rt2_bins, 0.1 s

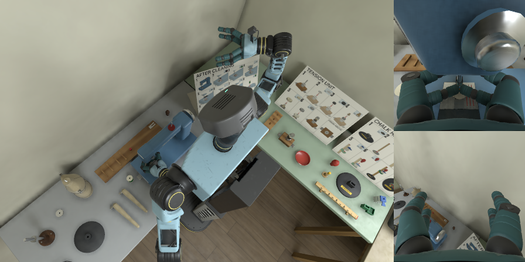R 303 -266 619, 78 56 -28, 61 -79 10, 112, tips 19 -66 131, 19 66 131, -19 66 131, -19 -66 131. L 318 149 89, 93 0 -37, 0 -100 0, 24, tips 19 25 123, 19 -15 118, -19 -7 109, -19 7 109. Base. Camera -2 308 1290, 18 -35 -92, -73 -68 12

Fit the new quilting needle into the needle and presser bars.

0 128 128 128 128 128 128 0 128 128 128 128 128 128 128 128 128 128 128 128 129 128 128 128 128 128 199 128 128 128 128 128 128 128 128 128 128 128 128 128 128 128
